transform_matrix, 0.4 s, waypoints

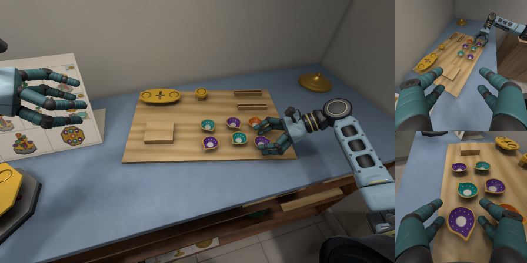R 450 -333 846, 24 78 -57, 96 -29 0, 64, tips 19 -40 131, 19 40 131, -19 40 131, -19 -40 131. L 484 143 1094, 21 -79 -57, -97 -26 0, 63, tips 19 40 131, 19 -40 131, -19 -40 131, -19 40 131. Base. Head -15 49. Camera 128 -21 1347, 63 -17 -76, -27 -96 0
right matrix: 0.167 0.956 0.240 0.450 0.548 -0.292 0.784 -0.333 0.820 0.001 -0.573 0.846; gripper: 0.064; thumb: 0.019 -0.040 0.131; index: 0.019 0.040 0.131; middle: -0.019 0.040 0.131; ring: -0.019 -0.040 0.131
left matrix: 0.145 -0.966 0.215 0.484 -0.553 -0.259 -0.792 0.143 0.821 -0.004 -0.571 1.094; gripper: 0.063; thumb: 0.019 0.040 0.131; index: 0.019 -0.040 0.131; middle: -0.019 -0.040 0.131; ring: -0.019 0.040 0.131
base: 0.000 0.000 0.000
head: -0.270 0.860

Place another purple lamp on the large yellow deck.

right matrix: 0.166 0.956 0.241 0.450 0.549 -0.292 0.783 -0.333 0.819 0.002 -0.573 0.845; gripper: 0.054; thumb: 0.019 -0.035 0.131; index: 0.019 0.035 0.131; middle: -0.019 0.035 0.131; ring: -0.019 -0.035 0.131
left matrix: 0.152 -0.966 0.211 0.484 -0.550 -0.260 -0.793 0.143 0.821 0.004 -0.571 1.094; gripper: 0.064
base: 0.000 0.001 0.000
